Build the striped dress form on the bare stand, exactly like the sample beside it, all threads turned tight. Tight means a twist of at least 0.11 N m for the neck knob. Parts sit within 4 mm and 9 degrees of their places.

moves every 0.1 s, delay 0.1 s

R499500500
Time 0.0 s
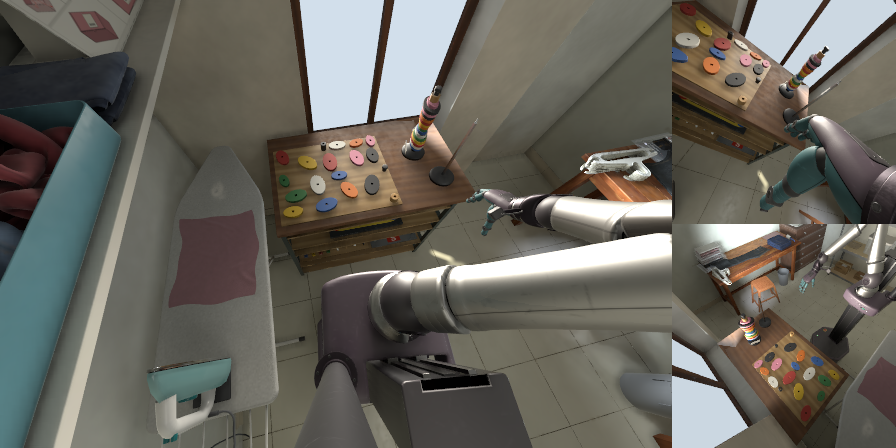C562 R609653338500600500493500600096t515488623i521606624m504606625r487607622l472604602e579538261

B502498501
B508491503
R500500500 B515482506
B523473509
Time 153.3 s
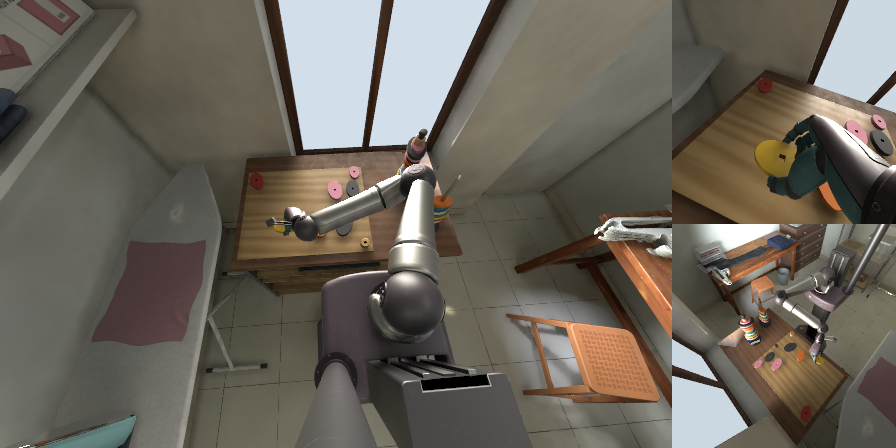C562 R451697352458591496490500600034t515513624i515579625m506544563r490541557l479541551e556627349

R566473515500498500500e570459470
R566473515r500502499e567453464
R566473514500498500500e561450458
R565472513e558448452
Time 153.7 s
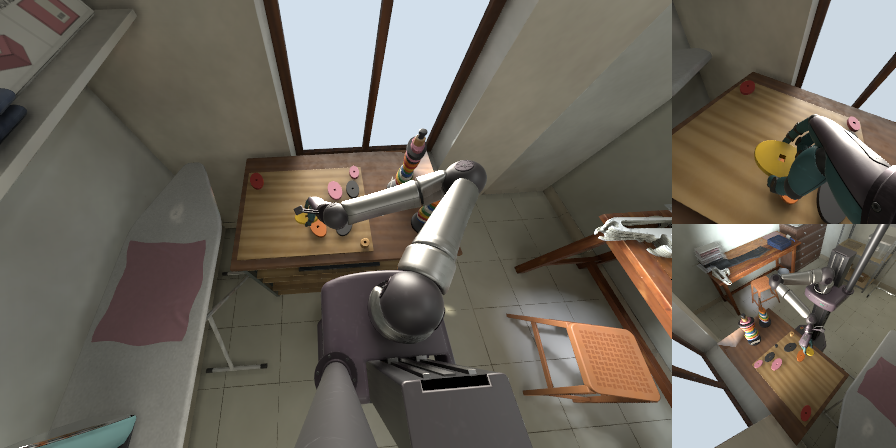C562 R475687358458591495488500599034t515513624i515579625m506545563r490543556l478541551e585610337

R565471513500498500500e550445447
R565471513e542441443
R565471512e531436441
R565471511500499500500e519431441
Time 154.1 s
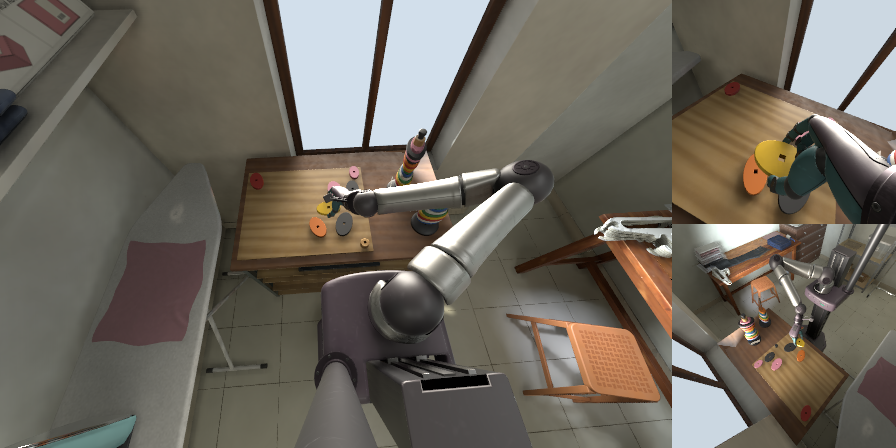C562 R494679362458591495486500599034t515513624i515579625m506545563r490543556l478541551e597596324

R565470510e505427442
R564469509e491422445
R564468508e474419450
R563467507e458420458
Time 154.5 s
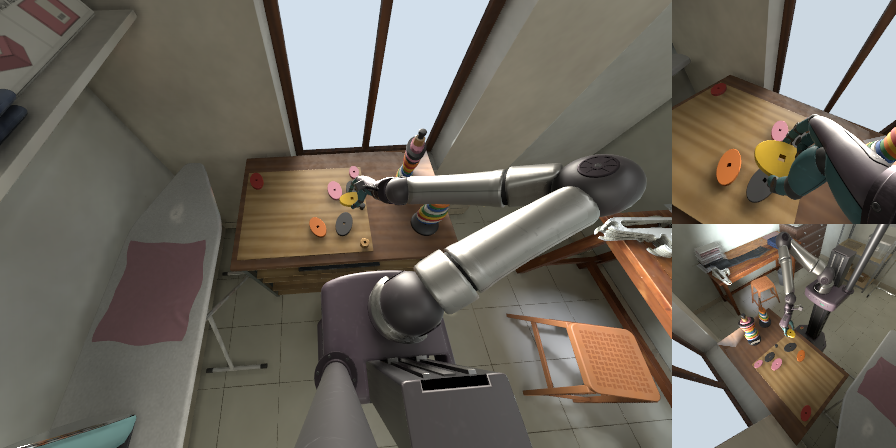C562 R515670366458591494486500599034t515513624i515579625m506545563r490543556l478541551e601573305

R563466505e448426464
R563464505500501500500e446438470
R563463503e451452474
R562464501500501500500e461465478
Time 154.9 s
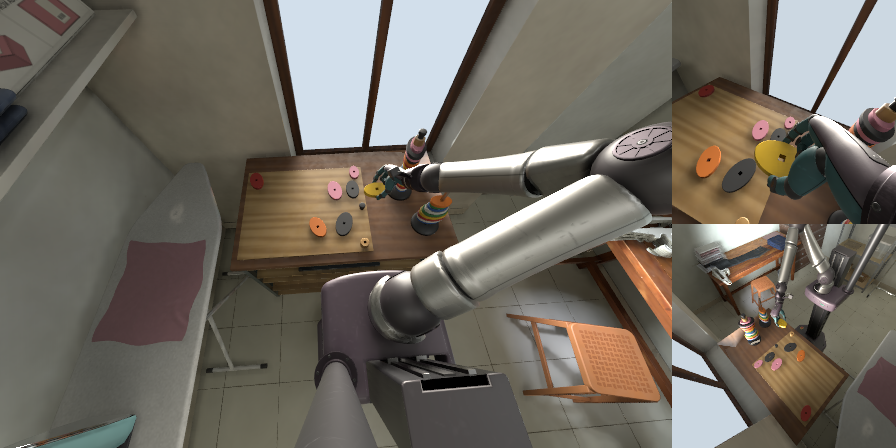C562 R537658368458591495486500599034t515513624i515579625m506545563r490543556l478541551e587548291

R562464500500501500500e471476480
R562464499500502500500
R563465498499502500500
R564467498499502500500
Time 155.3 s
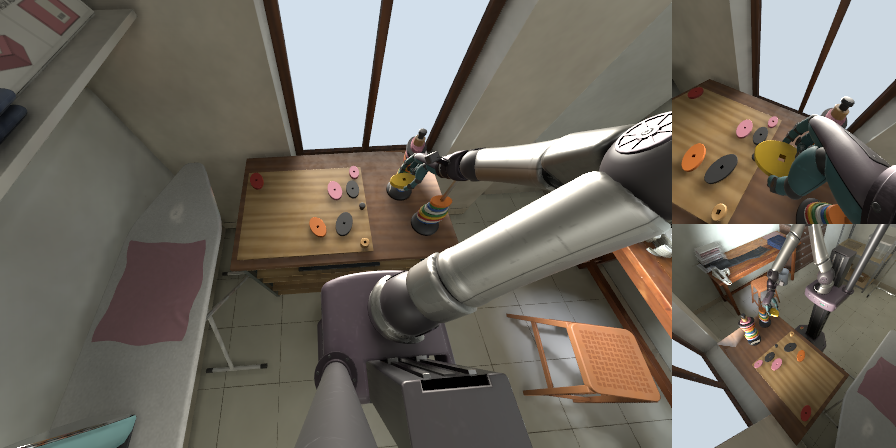C562 R560645369458591495488500599034t515513624i515579625m506545563r490543556l478541551e575537283

R566471499500502500500
R567476499500503500500
R569484499500503500500
R567491500
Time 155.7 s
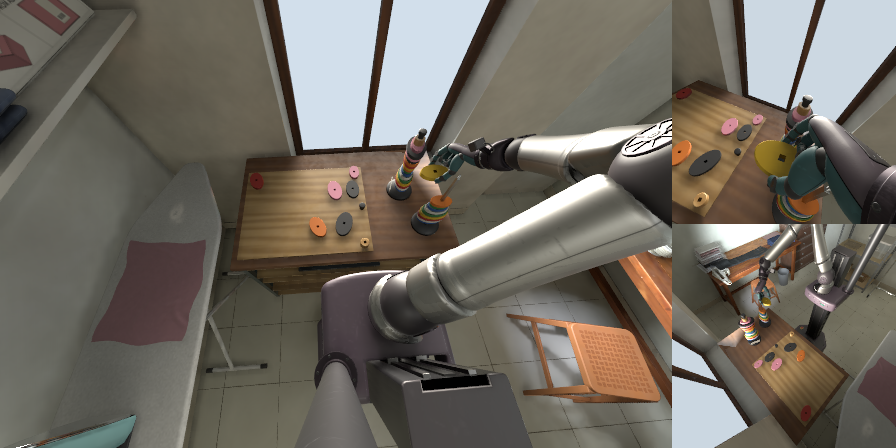C562 R579637369458591496491500600034t515513624i515579625m506545563r490543556l478541551e575537281

R558500500500502500500
R545506500
R527506500
hold
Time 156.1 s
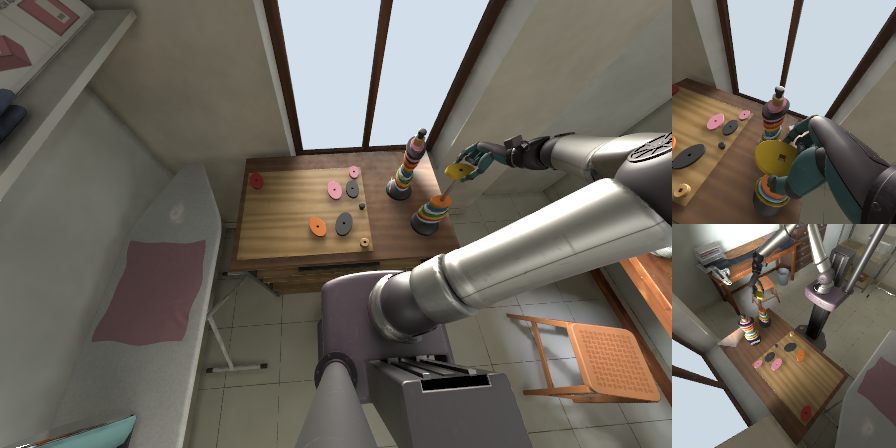C562 R598637369458591497493500600034t515513624i515579625m506545563r490543556l478541551e582542283

hold
hold
hold
R498504499500500499500t502518498
R497510500500500498500
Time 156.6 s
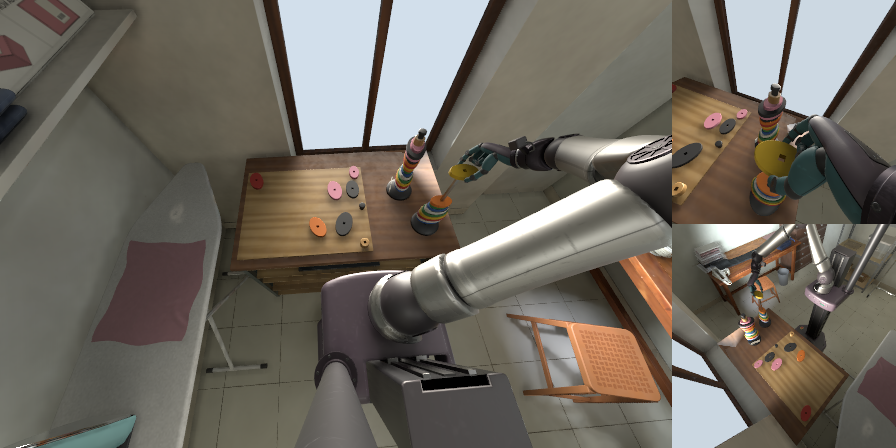C562 R600638369458591497493500600034t515513624i515579625m506545563r490543556l478541551e584544283

R497517500
R498522500
R499531499
R499541499
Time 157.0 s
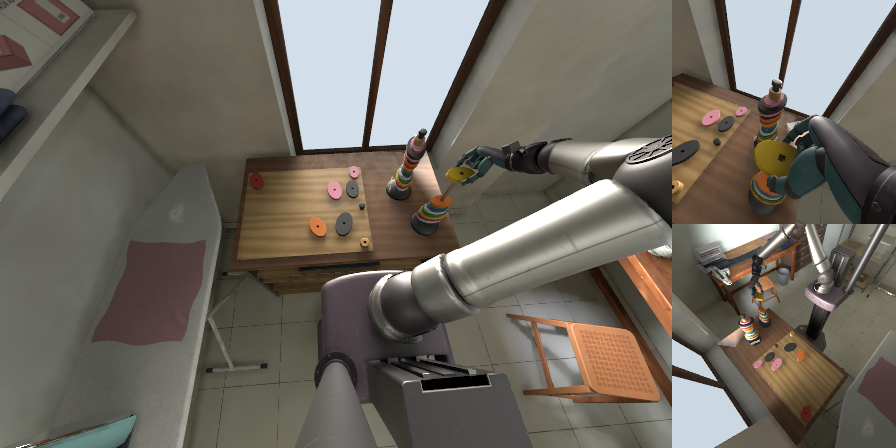C562 R599642370459591497493500600034t516513624i515579625m506545563r490543556l478541551e586545284

R499553499
R499562499
R499561499
R499554498
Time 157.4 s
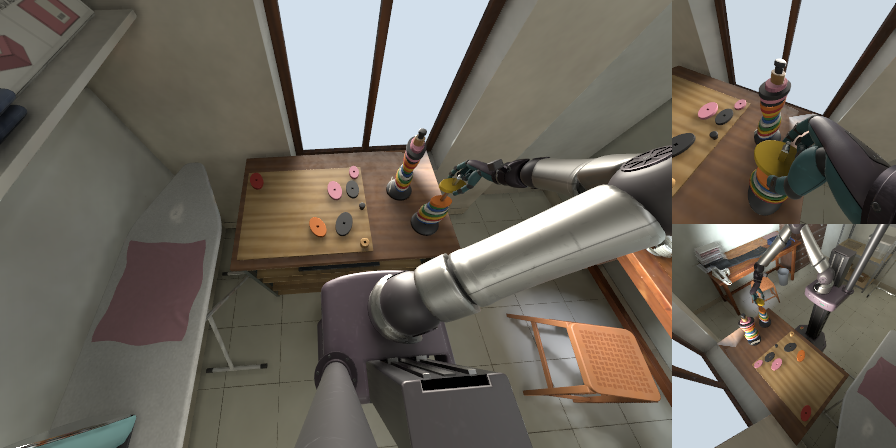C562 R599658370459591497493500600034t516513624i515579625m506545563r490543556l478541551e594553287

R499541498
R499529498
R499516499
R499507499
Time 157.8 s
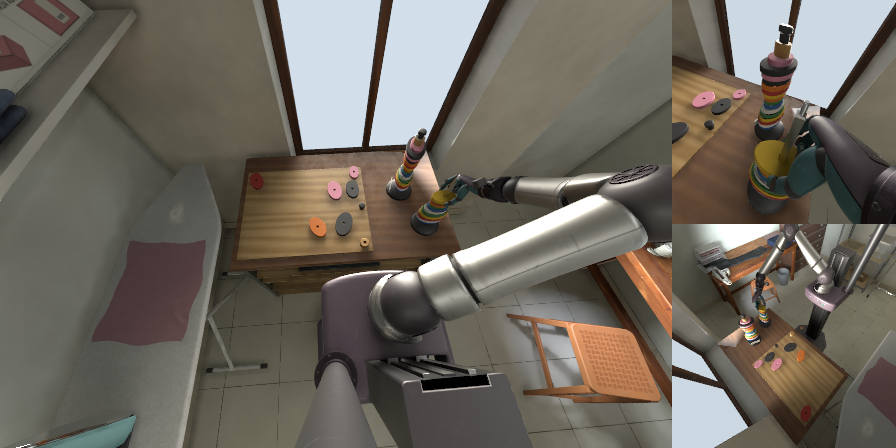C562 R599675369459591497493500600034t516513624i515579625m506545563r490543556l478541551e602564290

hold
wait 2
R499500499t501509499i501491499
R500498499t500501500i500499500
R502486500500501500500t500498500i500502500
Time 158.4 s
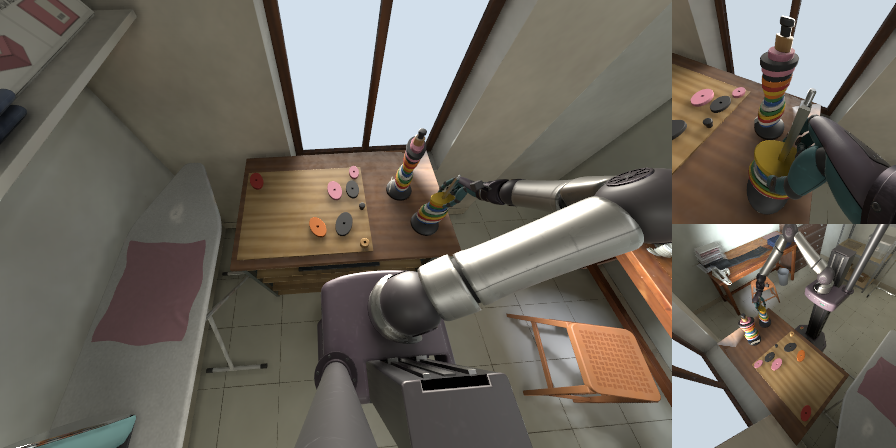C562 R599676369459591497493500600034t516513624i515579625m506545563r490543556l478541551e602564290

R505471500500503500500t500496500i500504500
R507452501500507500500t500490500i500510500m500499503r500499502l500499501
R506441502500511500500t499489500i500512500m500499507r500497503l501497503
R502435504500514500500t499493500i500508500m500499508r500498506l501498505
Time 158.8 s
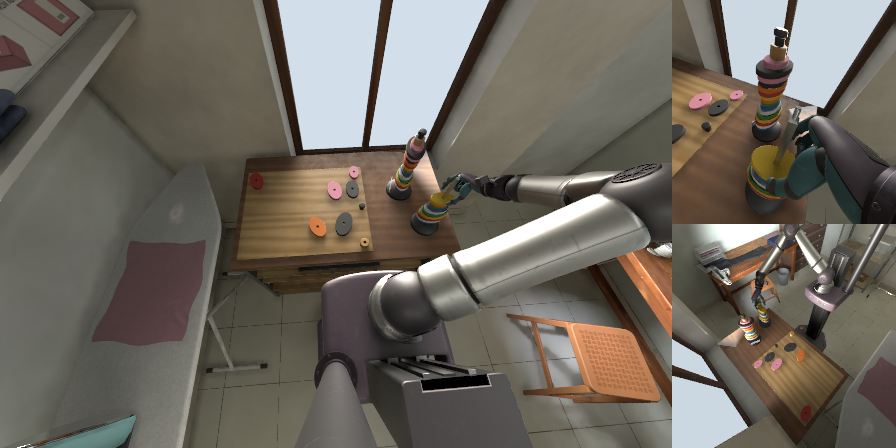C562 R601667370459591499498500600045t516505625i515587626m506544564r490542557l478541552e596556287

R494438507500516500500m500499507r500499504l500499503
R480448510500517500500m500500505l500500502
R465462514500517500500r500500502l500500502
R450478517500516500500
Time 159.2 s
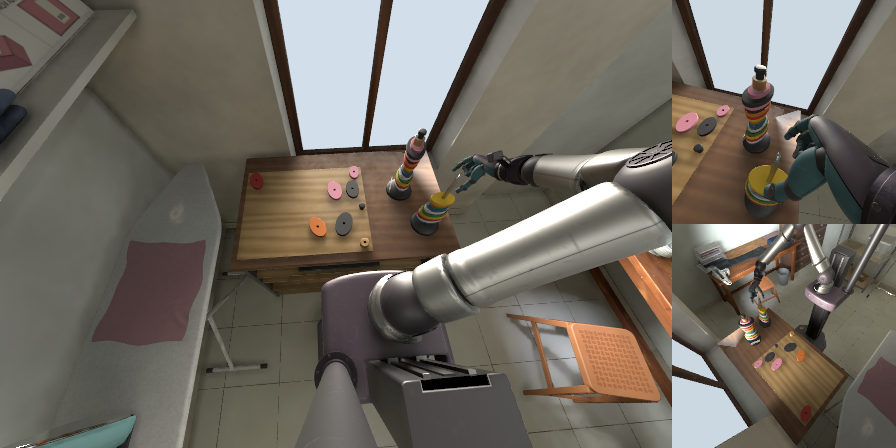C562 R598647373460591506516500599052t515501625i515592626m506543573r490541561l478539556e583543284

R440492519501515500500r500500502
R435503519501514500500r500500502l501500502
R434510519500512500500r500500502
R435515520500512501500r500500502
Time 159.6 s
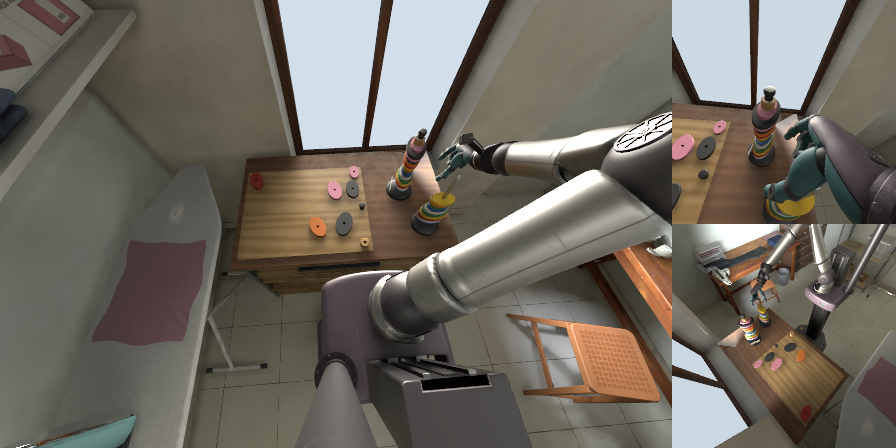C562 R582644379461591513531500595052t515501625i515592626m506544574r490541564l478539558e576538284

R435517521500512500500r500500502l500500501
R436519522500512500500m500500501
R437520523500512500500e521524533
R438522524500513500500
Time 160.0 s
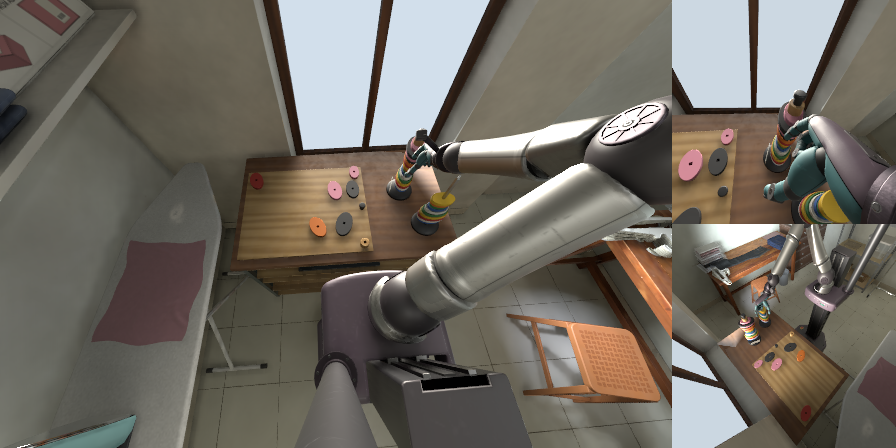C562 R561649387463591518544500590052t515501625i515592626m506543574r490540566l479539559e576540290

R439524525500513500500
R440525526501514500500
R441526527501514500500
R442527527501515500500e480538564
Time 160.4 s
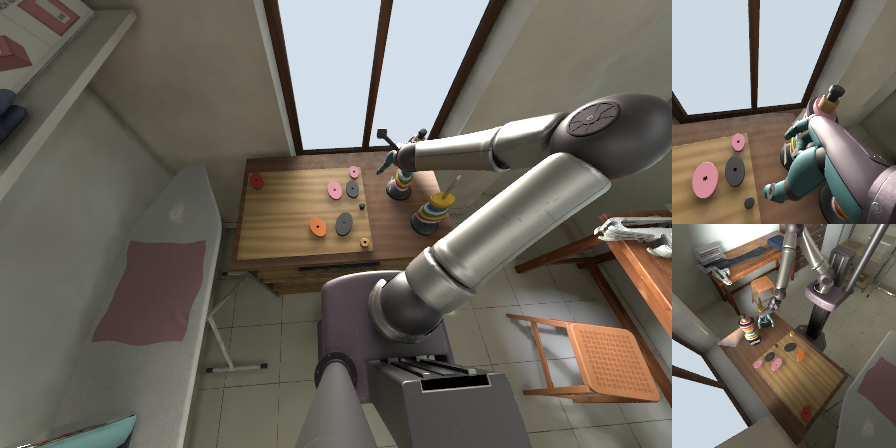C562 R538659396466591524558500581052t515501625i515592626m506544575r490541566l479539559e579553311

R443529527500514500500e471540563
R443530527500514500500e464542560
R443531527500514500500e457543557
R443531526501514500500e452544552
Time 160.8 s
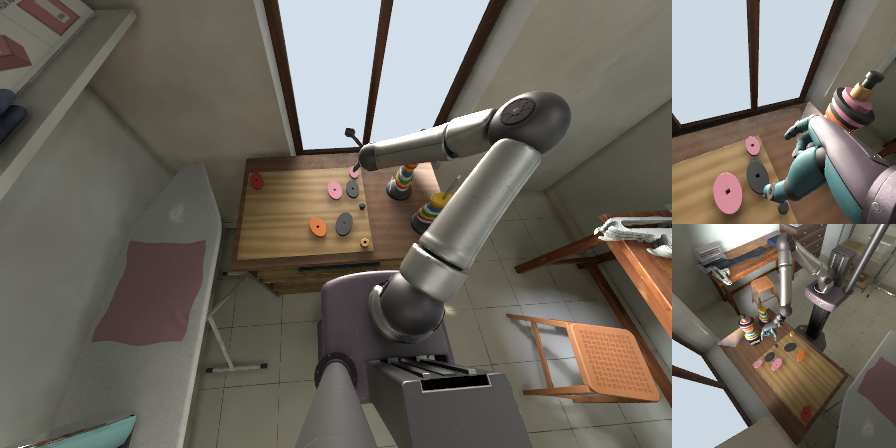C562 R522667405470591528569501572052t515501625i515592626m506544575r490541566l479539559e572563327

R443532525501514500500e447545547
R444533525501514500500e444547541
R445533525500514500500e441549535
R445534524500513499500e439550528
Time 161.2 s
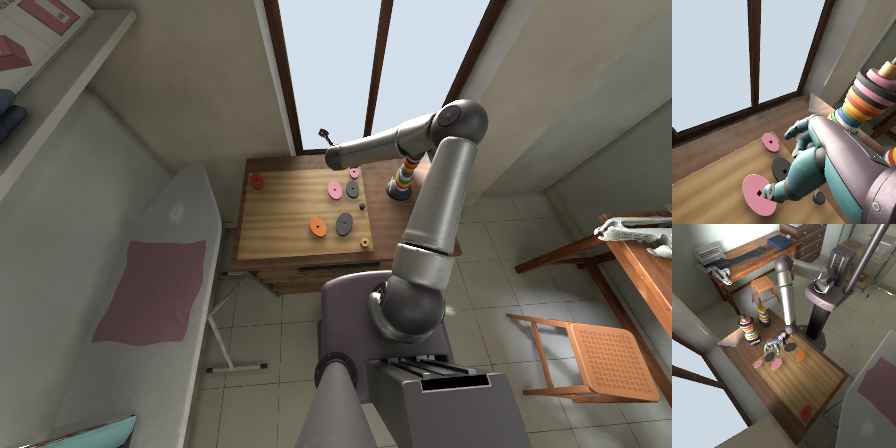C562 R503678414474591533580500560052t515501625i515592626m506544575r490541566l479539559e555578343

R445535524500513500500e437553522
R446537523501512500500
R448538523501512500500
R450541521501512500500
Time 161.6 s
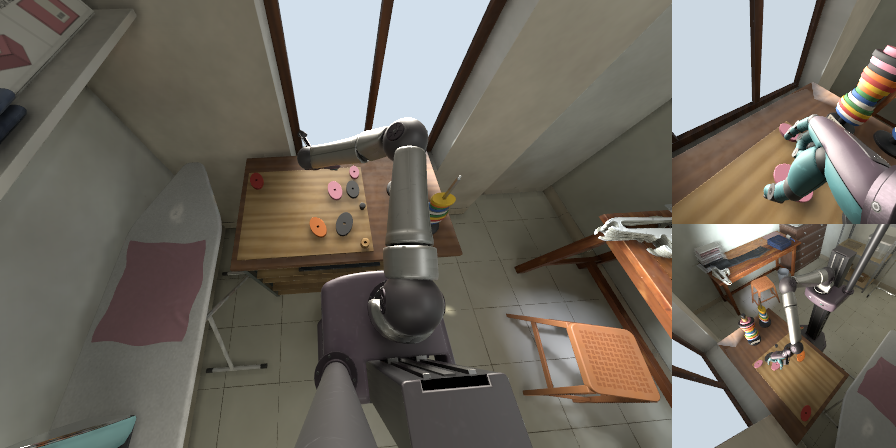C562 R483691424481591537589500546052t515501625i515592626m506544575r490541566l479539559e530599352

R455543519500511500500
R466540514500508500500
R479534509501505500500
R491521505
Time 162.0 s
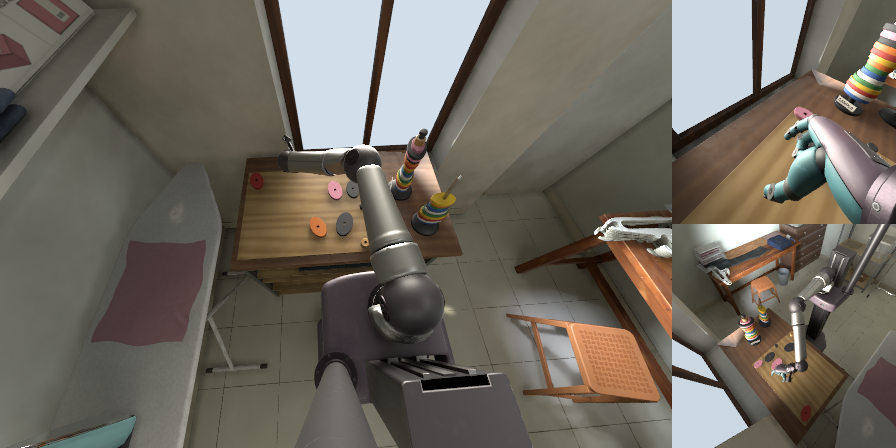C562 R469705430486591538594500535052t515501625i515592626m506544575r490541566l479539559e511618349

hold
hold
hold
hold
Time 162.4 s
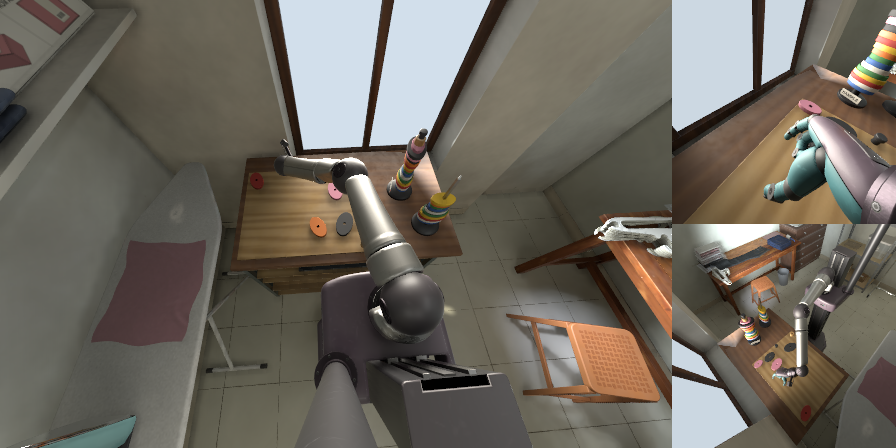C562 R467709431486591539594500534052t515501625i515592626m506544575r490541566l479539559e508621349

R501499499
hold
R502499499
R503499499
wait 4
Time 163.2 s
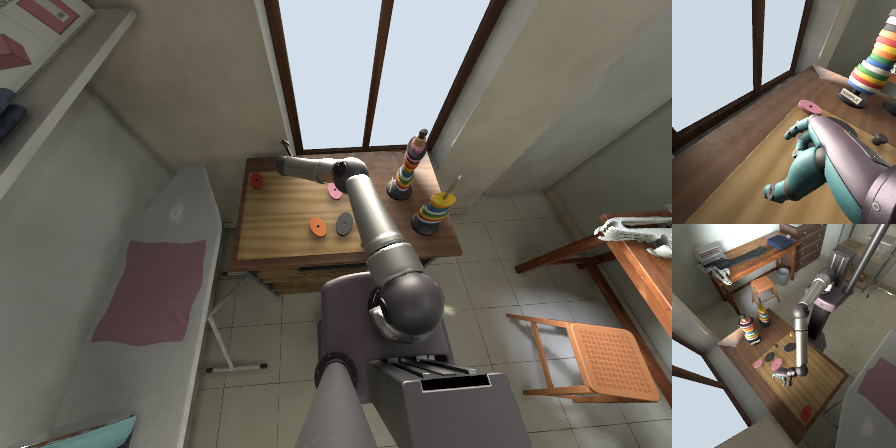C562 R468709431486591540594500534052t515501625i515592626m506544575r490541566l479539559e509621349

B500503500
B500511500
B500522500
B500534500
B500545500
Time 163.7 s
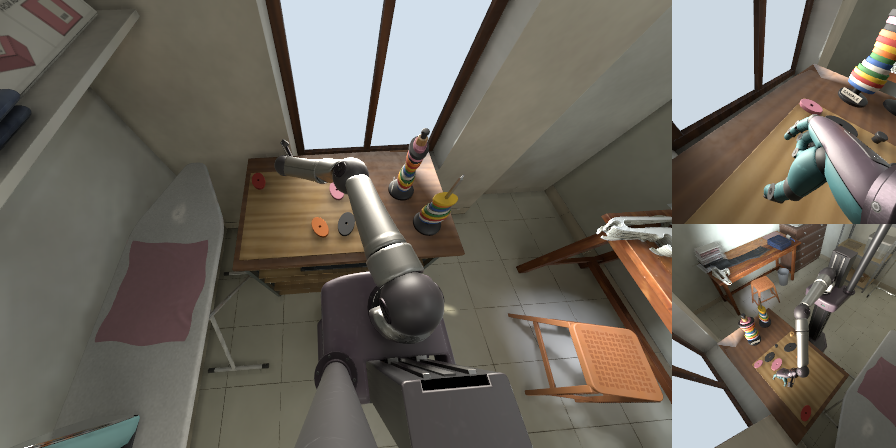C562 R467709431486591540594500534052t515501625i515592626m506544575r490541566l479539559e507621349

B500553500
B500558500
B500561500
B500563500
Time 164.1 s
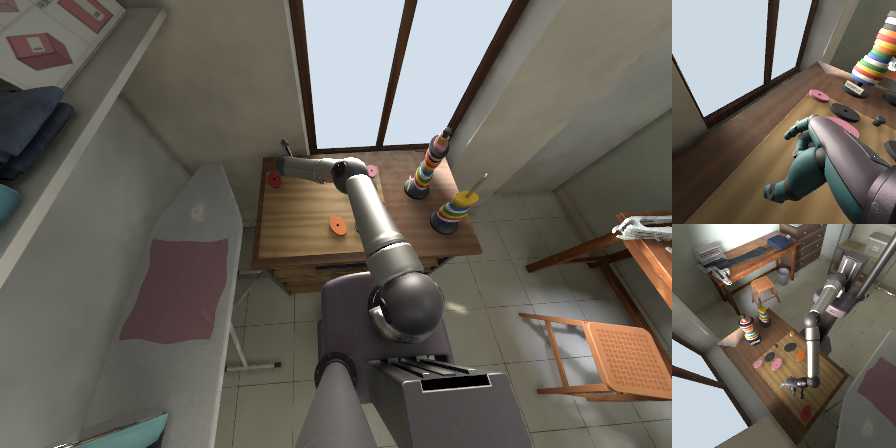C562 R467709431486591540594500534052t515501625i515592626m506544575r490541566l479539559e505621348

B500561500
B500558500
B500552500
B500544500
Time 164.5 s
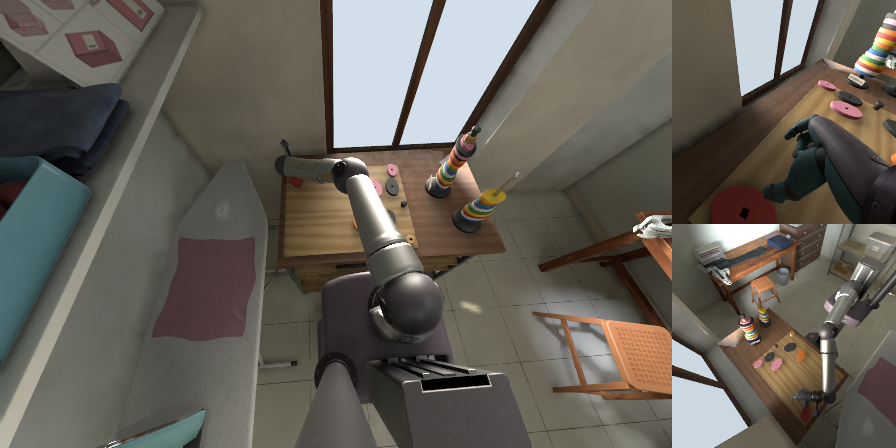C562 R468710431486591540594500534052t515501625i515592626m506544575r490541566l479539559e509621349

B500534500
B500523500
B500511500
hold
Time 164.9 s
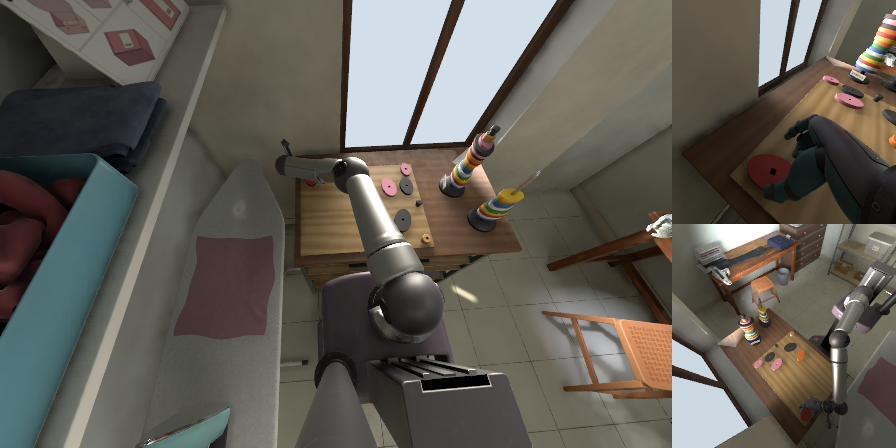C562 R469709431486591540594500534052t515501625i515592626m506544575r490541566l479539559e510621349

hold
R500513499 B500500500
R497527499
R497537499
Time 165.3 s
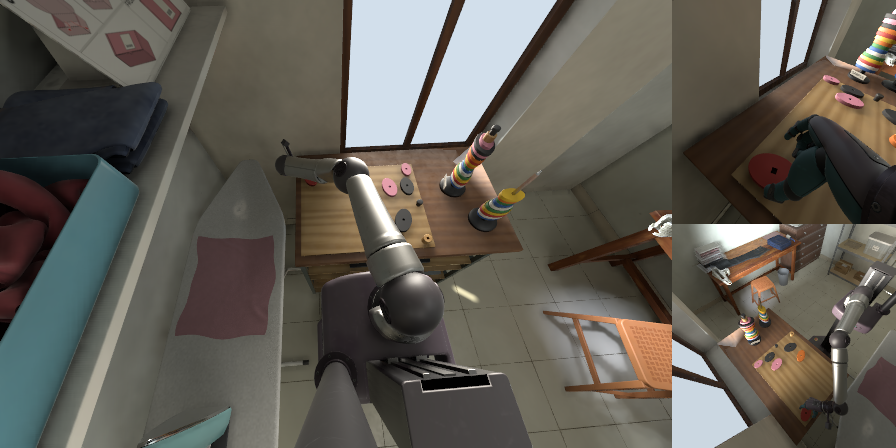C562 R467711431486591539594500534052t515501625i515592626m506544575r490541566l479539559e507624348

R499535499
R502524499
hold
hold
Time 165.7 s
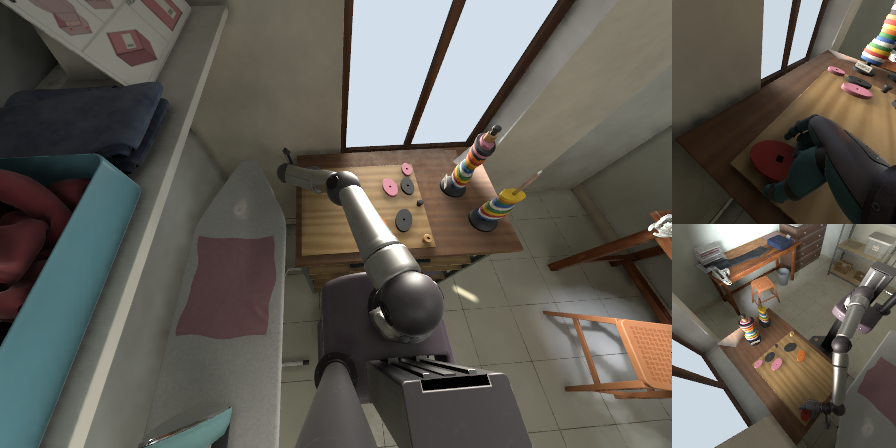C562 R467722431486591539594500534052t515501625i515592626m506544575r490541566l479539559e504632345

R501500499
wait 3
Rt500504500i500496500
hold
Rt500504500i500496500
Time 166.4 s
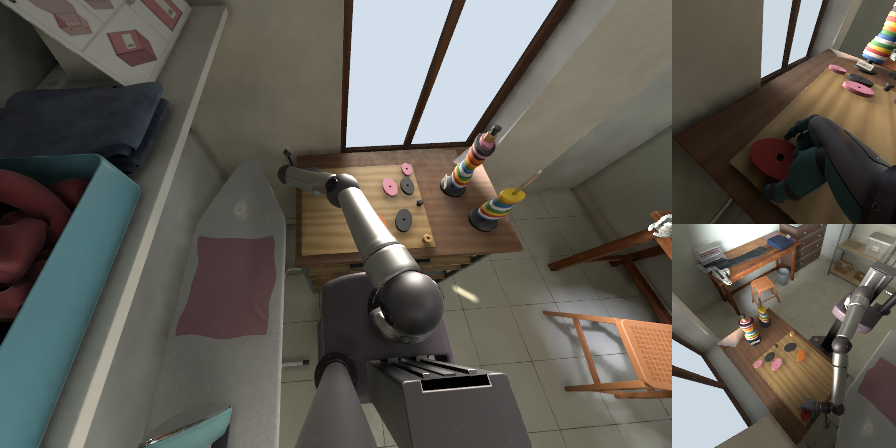C562 R467723431486591539594500534050t515502624i515590626m506544575r490541566l479539559e504633345

Rt500505500i500496500
Ri500496500
Rt499505500i500496500
Rt499505500i500496500
Ri500496500
Rt499504500i500496500
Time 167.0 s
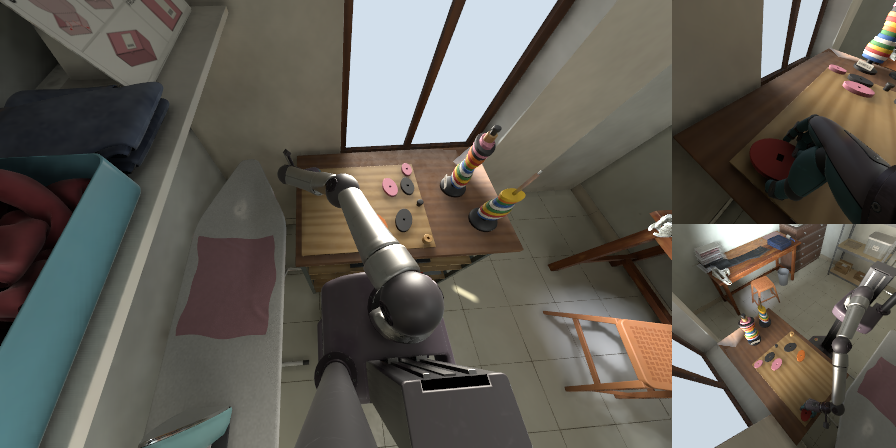C562 R467723431486591540594500534042t516507624i515584626m506544575r490541566l479539559e504633345

Rt499500500i500500499
Rt500507500i501494500m500500499r500500499
Rt500514499i501488499m500500497r500500497l501500498
Rt500519499i501483499
Rm500500497r500500497l501501497
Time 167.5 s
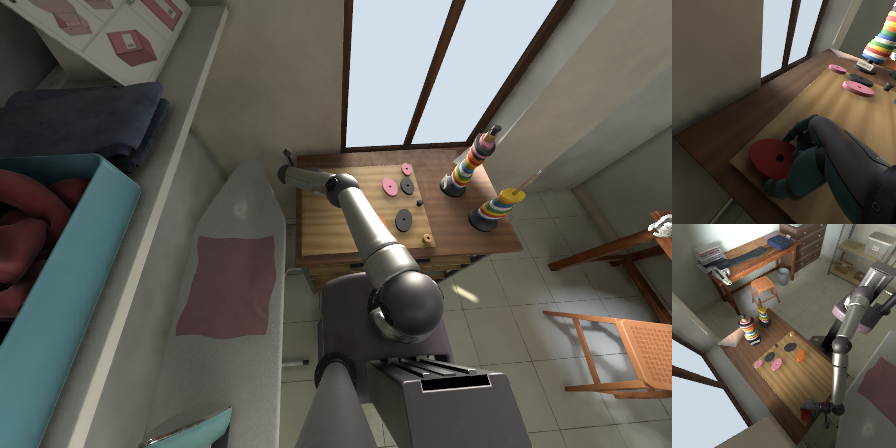C562 R467723431486591539594500534040t516508624i515582625m506544573r490541564l479539558e504633345

Rt500520498i501482498m500500497r500500497
Rm500500497r500500497l501500497
R504492498m500500497r500500497l500500498
R509480495m500500497r500500497l500500498
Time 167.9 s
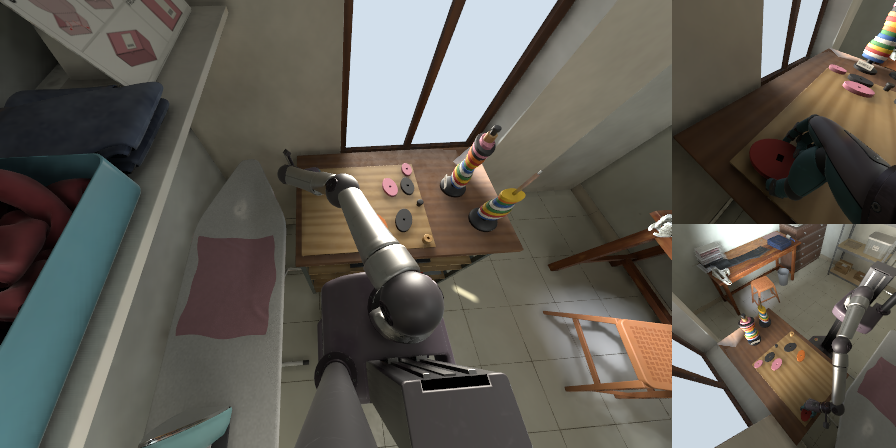C562 R467723431486591540594500534039t516509624i515582625m506544569r490541561l479540556e504633345

R519466491m500500497l500500498
R533457485m500500497r500501497l500501498
R547455478
R556458474m500501497l500501499
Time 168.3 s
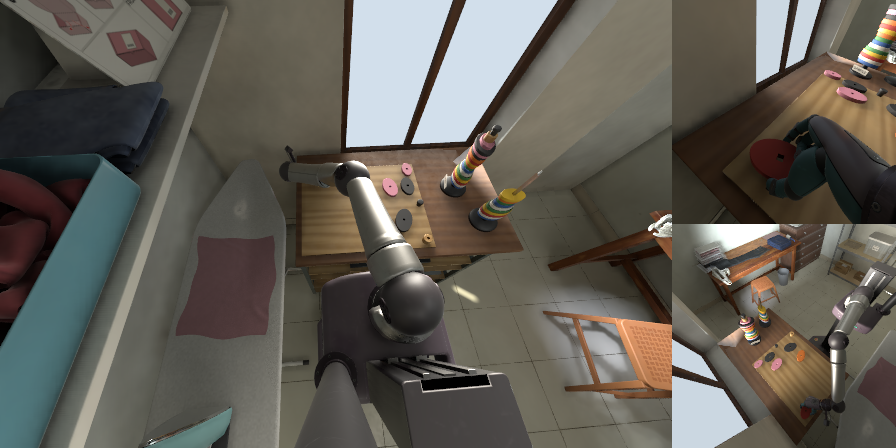C562 R472714429486591540594500534039t515509624i515582625m507544566r490541558l479540553e512621350

R560462471500499501500
R561465471500498500500r499501499l500501499
R561466471500496500500
R561465471499493500500
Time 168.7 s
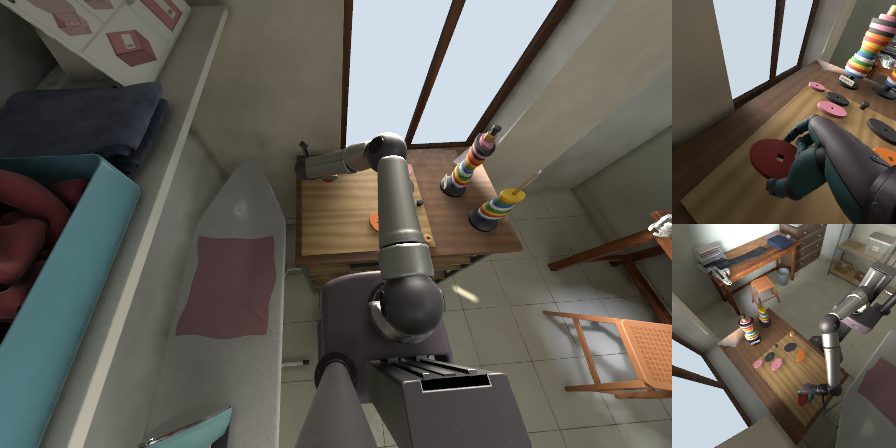C562 R492700419485590540593500536039t515509624i515582625m507545563r490542557l478541551e537597352

R561465471499490500500e562450479
R562464472499488500500
R561464472500485500500
R561463472500482500500
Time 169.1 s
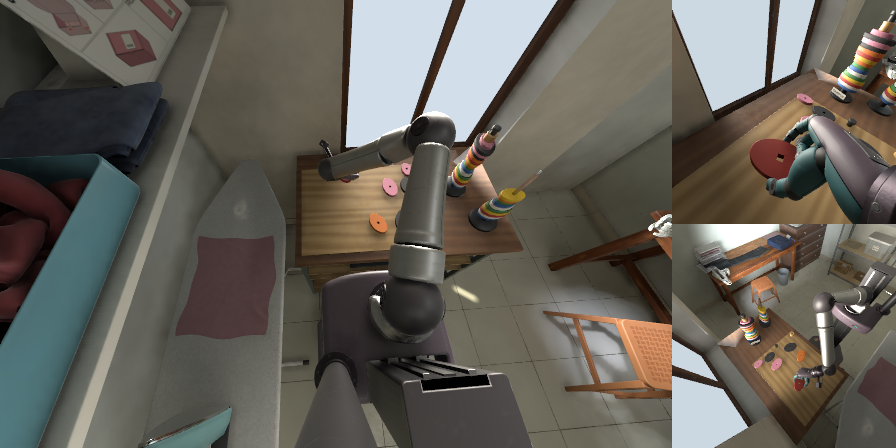C562 R510690411481591538590500544039t515509624i515582625m507545563r490542556l478541551e552584346

R560464471500480500500
R560464471500478500500e553452443
R560464472500477500500e548456437
R560464472500476500500e542458432
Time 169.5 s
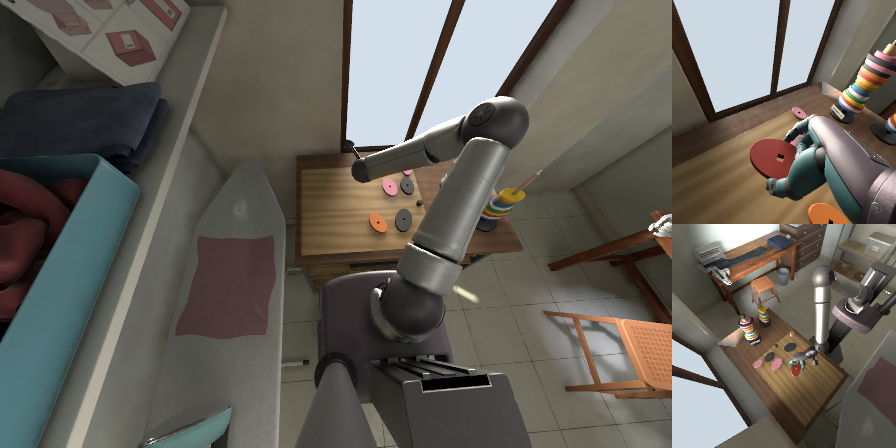C562 R532677402472590532576500565039t515509624i515582625m507545563r490542556l478541551e575564326

R560465472500476500500e534462429
R559465472500475500500e527466429
R558466472499475500500e521472432
R558466473499474500500e517478437
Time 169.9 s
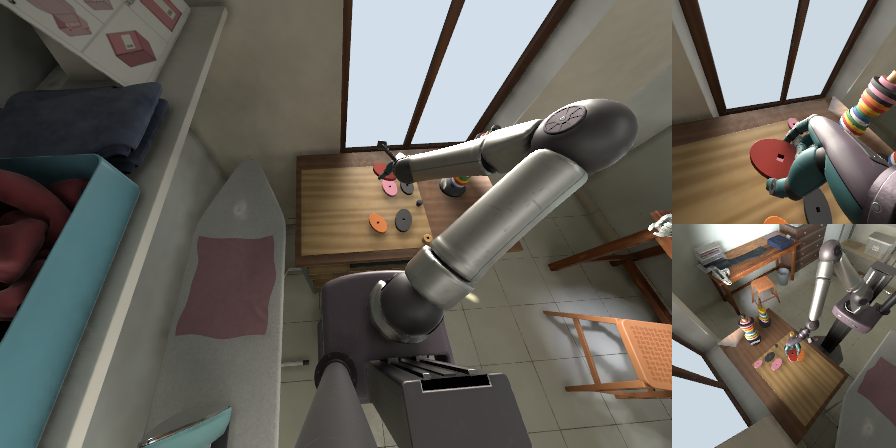C562 R551665393465590524555500584039t515509624i515582625m507545563r490542556l478541551e585552303

R557466473500474500500e513484443
R558465473501474501500e511490449
R558465472500475500500e509494456
R559466471500476500500e509498463
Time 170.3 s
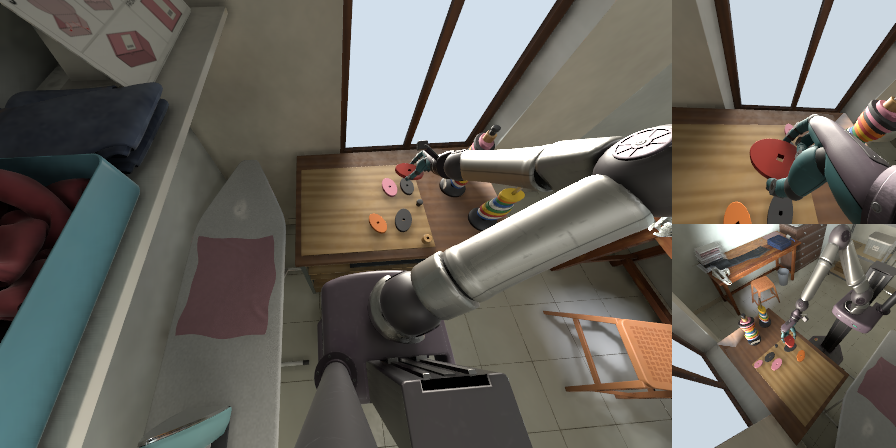C562 R567655385460591514532500595039t515509624i515582625m507545563r490542556l478541551e588548289

R559466471499478500500e509501470
R558466471500479501500e509503477
R552468474499482501500e509505483
R543473478500486501500
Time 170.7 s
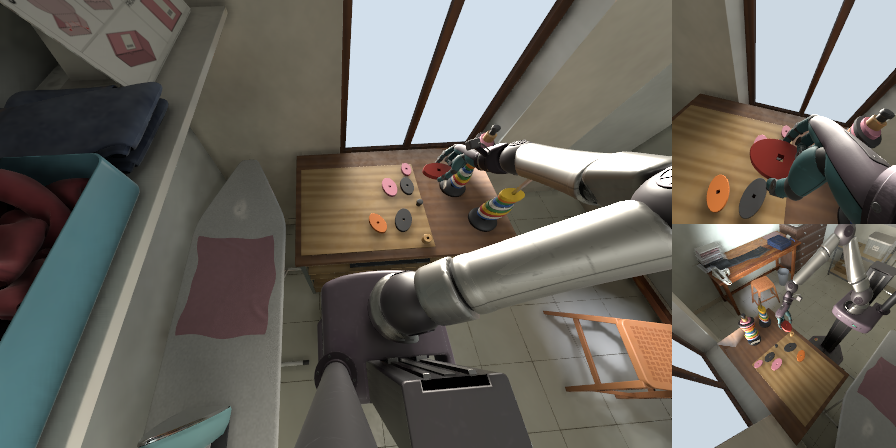C562 R587644376458591503506500600039t515509624i515582625m507545563r490542556l478541551e591547278

R530481484499491500500
R516489490
R506495496500498500500
hold
